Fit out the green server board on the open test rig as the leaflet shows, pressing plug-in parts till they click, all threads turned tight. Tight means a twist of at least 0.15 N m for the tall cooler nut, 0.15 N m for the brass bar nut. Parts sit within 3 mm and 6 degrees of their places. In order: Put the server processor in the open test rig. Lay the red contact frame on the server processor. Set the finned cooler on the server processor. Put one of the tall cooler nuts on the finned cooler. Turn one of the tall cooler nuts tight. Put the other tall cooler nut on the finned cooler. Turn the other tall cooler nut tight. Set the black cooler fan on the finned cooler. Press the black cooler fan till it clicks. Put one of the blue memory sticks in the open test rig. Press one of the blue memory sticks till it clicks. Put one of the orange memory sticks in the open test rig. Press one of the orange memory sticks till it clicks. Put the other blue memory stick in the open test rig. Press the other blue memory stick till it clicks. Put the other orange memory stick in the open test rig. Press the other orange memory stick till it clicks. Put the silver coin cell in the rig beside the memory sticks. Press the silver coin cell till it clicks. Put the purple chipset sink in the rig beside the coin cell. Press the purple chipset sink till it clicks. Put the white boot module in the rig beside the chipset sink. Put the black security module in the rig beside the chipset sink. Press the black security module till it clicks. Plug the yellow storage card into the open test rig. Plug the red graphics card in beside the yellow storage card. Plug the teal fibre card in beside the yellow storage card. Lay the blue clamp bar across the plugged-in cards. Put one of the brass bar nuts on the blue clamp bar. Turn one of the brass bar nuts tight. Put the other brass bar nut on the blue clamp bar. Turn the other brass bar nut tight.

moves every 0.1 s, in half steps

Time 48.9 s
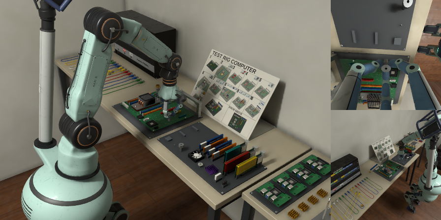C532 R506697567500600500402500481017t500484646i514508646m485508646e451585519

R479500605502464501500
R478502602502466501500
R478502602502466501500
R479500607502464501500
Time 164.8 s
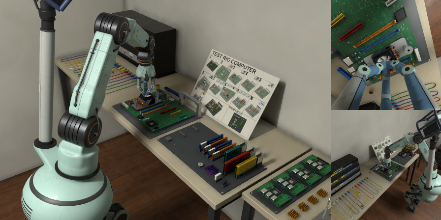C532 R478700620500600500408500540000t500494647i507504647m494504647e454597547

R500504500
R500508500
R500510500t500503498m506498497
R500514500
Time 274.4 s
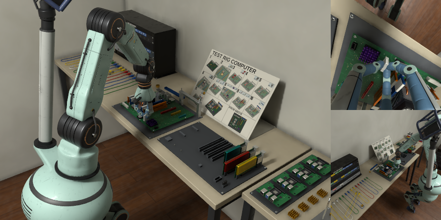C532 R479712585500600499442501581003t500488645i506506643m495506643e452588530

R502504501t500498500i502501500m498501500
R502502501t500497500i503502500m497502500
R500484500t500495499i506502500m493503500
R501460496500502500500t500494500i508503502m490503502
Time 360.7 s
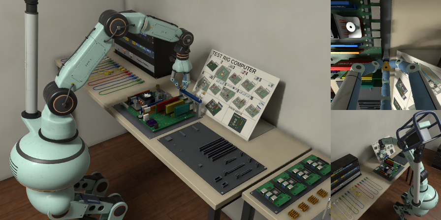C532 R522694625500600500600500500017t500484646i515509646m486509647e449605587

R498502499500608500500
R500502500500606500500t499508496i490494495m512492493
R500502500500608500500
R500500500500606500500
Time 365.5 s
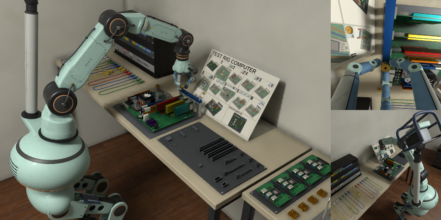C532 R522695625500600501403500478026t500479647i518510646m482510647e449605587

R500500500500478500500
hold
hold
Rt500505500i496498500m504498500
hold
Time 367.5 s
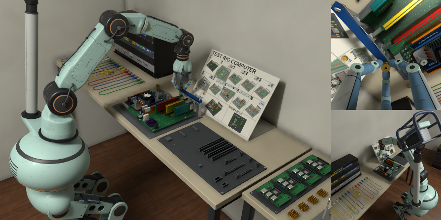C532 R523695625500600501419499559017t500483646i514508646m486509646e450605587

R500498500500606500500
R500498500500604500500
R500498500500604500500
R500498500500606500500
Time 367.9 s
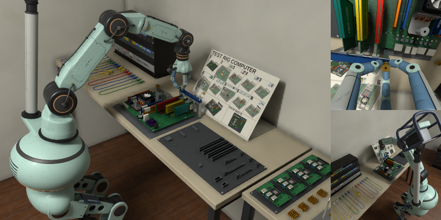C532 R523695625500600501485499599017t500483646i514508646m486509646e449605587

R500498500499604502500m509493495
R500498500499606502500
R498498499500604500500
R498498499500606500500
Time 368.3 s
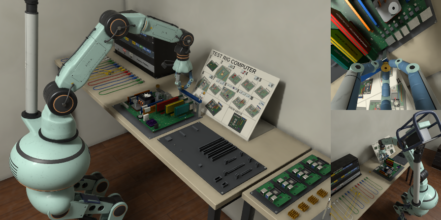C532 R523695625500600500551500586017t500483646i514508646m486508646e450605587

R500498500500606500500
R500498500500608500500
R500498500500604500500
R500498500500604500500
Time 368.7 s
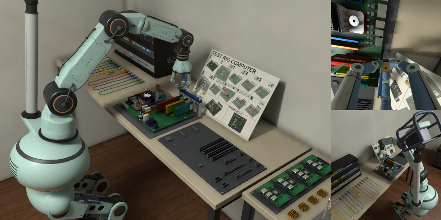C532 R523695625500600500599500516017t500484646i514508646m486508646e450605587

R498498499500606500500
R498498499500604500500
R500498500500604500500
R500498500500606500500
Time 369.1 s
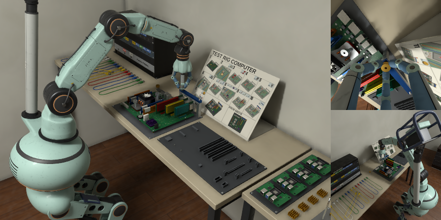C532 R523695625500600500581500441017t500484646i514508646m486508646e450605587

R500498500500604500500
R500498500500604500500
R500498500500604500500
R500498500500604500500
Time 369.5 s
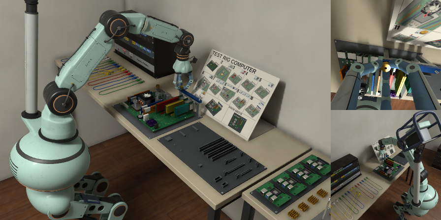C532 R523695625499600501516501401017t500484646i514508646m486508646e450605587

R500498500500606500500
R500498500500604500500
R500498500500604500500t500507497i489494494m510492494
R500498500500596500500
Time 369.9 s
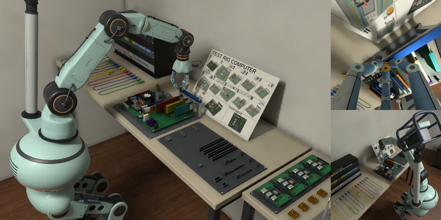C532 R523695625500600501441500419017t500484646i514508646m486508646e450605587

R500498500500562500500
hold
hold
hold
hold
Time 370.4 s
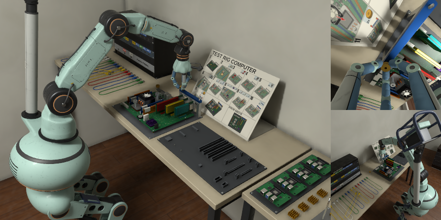C532 R523695625500600501422500438017t500483646i514508646m486508646e450605587

hold
R500496500
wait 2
Rt500506498i492495496m508494496
Rt500502500i497498499m503498499
R500496500t500499500i501501500m499501500
Rt500497500i503502500m497502500
Rt500497499
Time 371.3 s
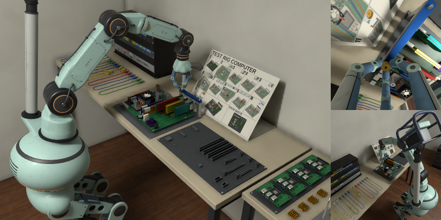C532 R523694625500600501422501438021t500482647i516509647m484509647e450605587

hold
Rm498501500
Ri501500500
R500500500500494500500
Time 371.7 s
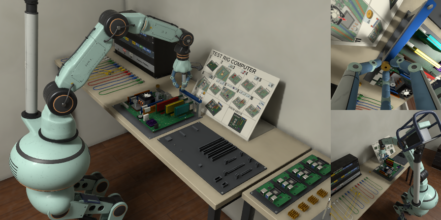C532 R523694625500600501422500437025t500480646i517510646m482511647e450605587

R500500500500458500500
R500500500500418500500
R500500500500400500500
R500500500501396498500
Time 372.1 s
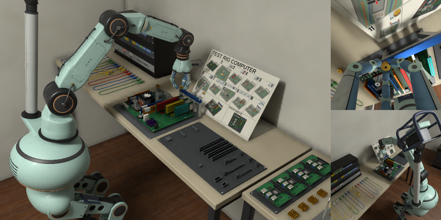C532 R523694625499600501461501408026t500480646i518510646m482511647e450605587

R500500500501394498500
R500500500500394500500i500501500
R500500500500394500500
R500500500500396500500
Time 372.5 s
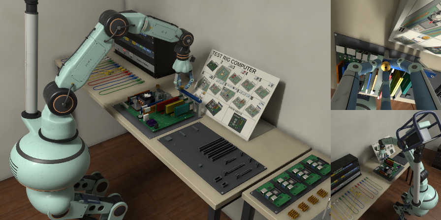C532 R523694625500600501547501412026t500480646i518511647m482511647e450605587

R500500500500396500500
R500500500500396500500
R500500500500394500500
R500500500500394500500
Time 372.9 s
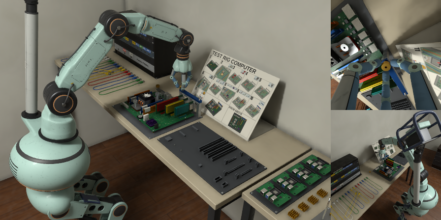C532 R523694625500600500596500470026t500480646i518511647m482511647e450605587

R500500500500394500500
R500500500500396500500
R500500500500396500500
R500500500500394500500
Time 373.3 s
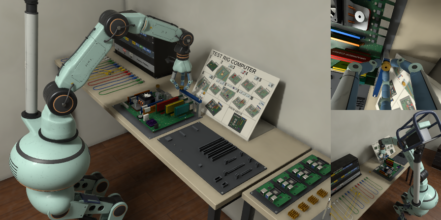C532 R523694625500600500593500537026t500480646i518511647m482511647e450605587

R500500500500396500500
R500500500502394501500
R500500500502394501500
R500500500501396498500
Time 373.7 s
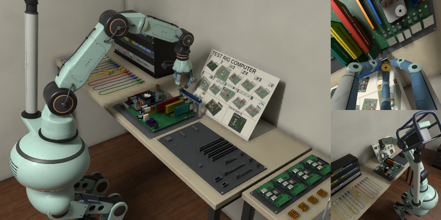C532 R523694625499600501530499595026t500480646i518511647m482511647e450605587

R500500500501396498500
R500500500500394500500
R500500500498394499500
R500500500501396498500
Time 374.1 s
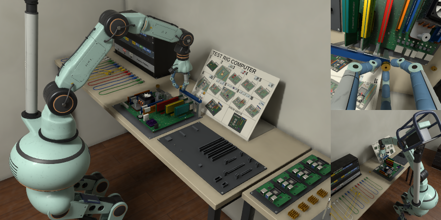C532 R523694625500600501463499593026t500480646i518511647m482511647e450605587

R499500502500396500500
R500500500500394500500
R500500500500394500500
R500500500501394498500
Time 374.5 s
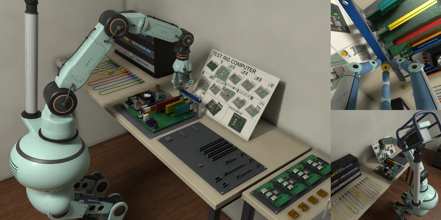C532 R522694625499600501408499539026t500480646i518511647m482511647e450605587

R500500500501396498500
R500500500500402500500
R500500500500438500500
hold
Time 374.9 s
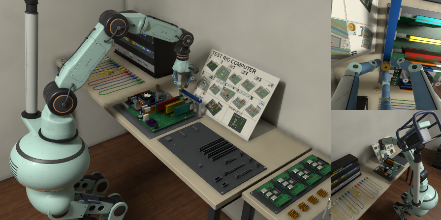C532 R523694625500600501403500475026t500480646i518511647m482511647e450605587

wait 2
R500500500500500500500
Rt500504501i496497500m505497500
hold
R501502498t500504500i496497500
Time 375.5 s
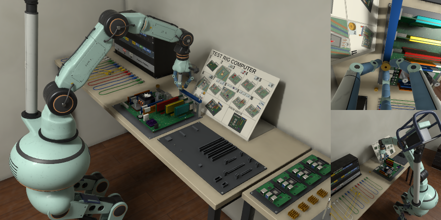C532 R522694625500600501403500475022t500481647i516510647m484510647e449605587

Rt500500499i500499500m505497500
R500502500500508500500t500504498i497498498m504498498
R500502500500544500500t500507497i493496496m508495495
R500502500500582500500t500510496i489494494m511493493
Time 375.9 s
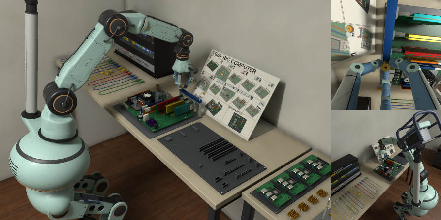C532 R522695625500600501402500481018t500482646i515508647m486508647e449605587

R501500498500600500500t500507498i492496497m507495496
R501500498499604502500t500507497i491496496m508494496
R500500500499604502500t500508497i490495496m509493495
R500500500500606500500t500509496i489494495m511492494
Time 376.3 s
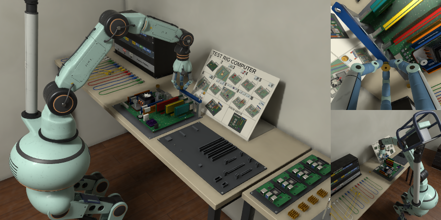C532 R523695625500600501420499559017t500484646i514508646m486509647e450605587

R500500500500606500500
R500500500500606500500i489494494
R500500500499606502500
R500500500499604502500
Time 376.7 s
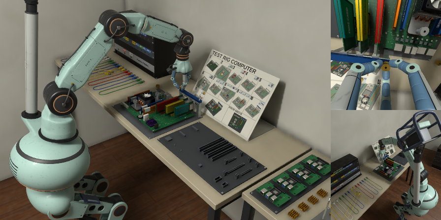C532 R523695625500600501476499597017t500484646i514508646m486509647e450605587

R500500500500606500500
R500500500500604500500
R500500500500606500500
R500500500500604500500
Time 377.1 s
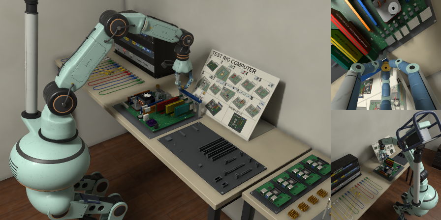C532 R523695625500600500559500580017t500484646i514508646m486508646e450605587

R500500500500604500500
R500500500500604500500
R500500500500604500500
R500500500500606500500
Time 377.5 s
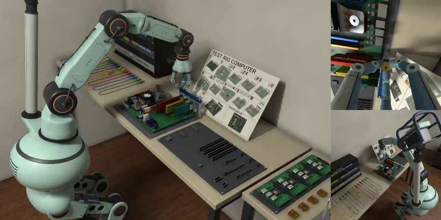C532 R523695625500600500597500525017t500484646i514508646m486508646e450605587

R500500500502606501500
R500500500502604501500
R500500500500604500500
R500500500500606500500
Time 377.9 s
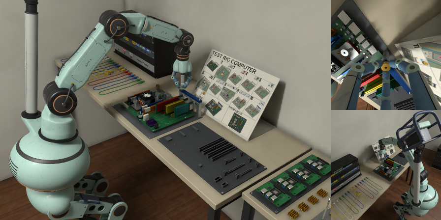C532 R523695625500600501581501442016t500484646i514508646m486508646e450605587

R500500500500604500500
R500500500500604500500
R500500500499606502500
R500500500499606502500
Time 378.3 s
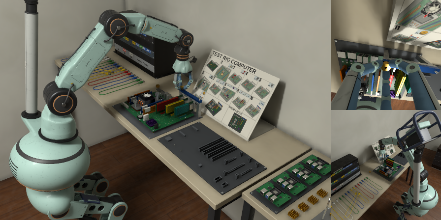C532 R523695625500600501526501404017t500484646i514508646m486508646e450605587

R500500500500606500500
R500500500500604500500i489495495m510492494
R500500500500604500500
R500500500500598500500
